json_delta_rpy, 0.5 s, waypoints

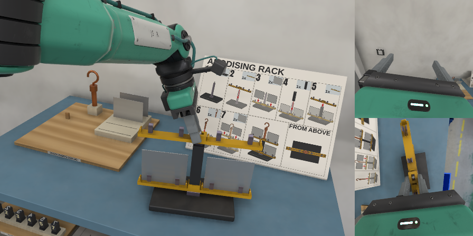R 262 -833 186, -1 -36 -93, -100 3 -1, 22. L 386 438 743, 94 -34 -7, -34 -94 -1, 110. Base. Camera -335 -818 529, 89 4 -46, 8 -99 7

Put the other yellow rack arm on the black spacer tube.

{"right": {"position": {"x": 0.7, "y": 0.6, "z": -10.6}, "grip": 0.38}, "left": {"position": {"x": -0.1, "y": 0.5, "z": -0.2}, "rotation": {"roll": -0.1, "pitch": 0.0, "yaw": 0.0}}}
